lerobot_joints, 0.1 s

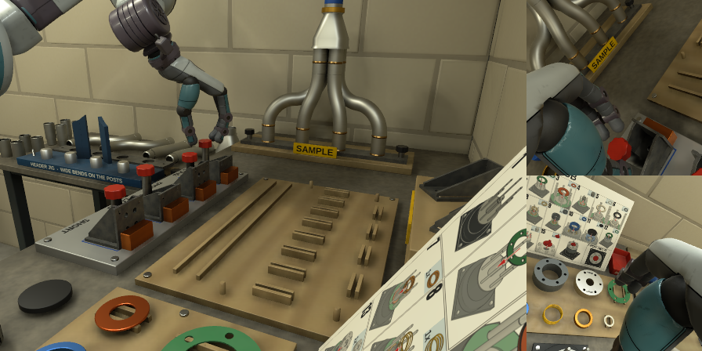R joints 137 57 -69 115 73 -106 68, 691 -275 322, 0 0 -100, 95 -32 0, 119, tips 21 -14 152, 30 130 154, 6 130 155. L joints 4 134 24 128 81 -78 129, 621 359 102, 0 0 -100, -44 -90 0, 37, tips 22 -29 154, 34 -86 155, 9 -87 154. Torso joints 323. Base. Camera 1091 -311 295, -41 85 -33, 90 44 2
{"right_j1.pos": 136.6, "right_j2.pos": 57.2, "right_j3.pos": -68.6, "right_j4.pos": 114.5, "right_j5.pos": 72.8, "right_j6.pos": -105.6, "right_j7.pos": 68.4, "right_grip.pos": 100, "right_thumb_x.pos": 21.3, "right_thumb_y.pos": -13.6, "right_thumb_z.pos": 151.9, "right_index_x.pos": 29.9, "right_index_y.pos": 129.6, "right_index_z.pos": 153.6, "right_middle_x.pos": 5.7, "right_middle_y.pos": 130.3, "right_middle_z.pos": 154.5, "left_j1.pos": 4.0, "left_j2.pos": 134.2, "left_j3.pos": 24.0, "left_j4.pos": 128.2, "left_j5.pos": 80.9, "left_j6.pos": -78.2, "left_j7.pos": 128.9, "left_grip.pos": 31, "left_thumb_x.pos": 21.7, "left_thumb_y.pos": -29.5, "left_thumb_z.pos": 153.6, "left_index_x.pos": 33.6, "left_index_y.pos": -86.5, "left_index_z.pos": 154.8, "left_middle_x.pos": 8.6, "left_middle_y.pos": -86.8, "left_middle_z.pos": 154.5, "t1.pos": 322.6, "forward.pos": 0.0, "left.pos": 0.0, "turn_left.pos": 0.0}

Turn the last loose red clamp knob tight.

{"right_j1.pos": 136.6, "right_j2.pos": 57.2, "right_j3.pos": -68.6, "right_j4.pos": 114.5, "right_j5.pos": 72.8, "right_j6.pos": -105.6, "right_j7.pos": 68.4, "right_grip.pos": 100, "right_thumb_x.pos": 21.2, "right_thumb_y.pos": -13.5, "right_thumb_z.pos": 151.9, "right_index_x.pos": 30.0, "right_index_y.pos": 129.5, "right_index_z.pos": 153.6, "right_middle_x.pos": 5.7, "right_middle_y.pos": 130.2, "right_middle_z.pos": 154.5, "left_j1.pos": 3.7, "left_j2.pos": 134.2, "left_j3.pos": 24.1, "left_j4.pos": 128.2, "left_j5.pos": 80.8, "left_j6.pos": -78.3, "left_j7.pos": 128.9, "left_grip.pos": 30, "left_thumb_x.pos": 21.6, "left_thumb_y.pos": -31.5, "left_thumb_z.pos": 153.6, "left_index_x.pos": 33.6, "left_index_y.pos": -85.5, "left_index_z.pos": 154.8, "left_middle_x.pos": 8.6, "left_middle_y.pos": -86.9, "left_middle_z.pos": 154.4, "t1.pos": 322.6, "forward.pos": 0.0, "left.pos": -0.1, "turn_left.pos": 0.0}
